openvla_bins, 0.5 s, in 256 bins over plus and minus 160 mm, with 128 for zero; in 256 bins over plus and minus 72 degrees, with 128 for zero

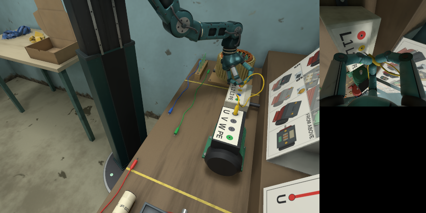R 379 -99 820, 44 90 -2, 37 -20 -91, 11, tips 0 -11 132, 14 8 136, -13 8 136. Base. Camera 1355, -5 -76 -65

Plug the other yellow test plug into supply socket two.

129 129 130 128 128 128 0 128 128 128 128 128 128 128 128 128 128 128 128
